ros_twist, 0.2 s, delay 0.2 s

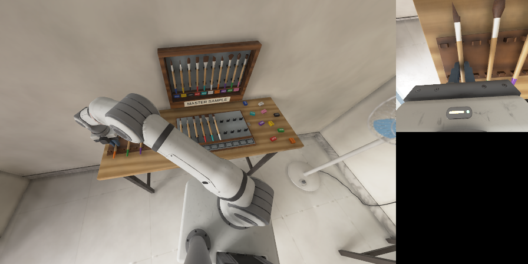R 309 634 12, -1 0 -100, 24 -97 0, 11. Base. Camera -6 156 655, 55 4 -83, 8 -100 0

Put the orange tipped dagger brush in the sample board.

twist: {linear: {x: 0.000, y: 0.001, z: 0.024}, angular: {x: 0.00, y: 0.00, z: 0.00}}
gripper: {position: 0.000}
cmd_vel: {linear: {x: 0.000, y: 0.000}, angular: {z: 0.00}}
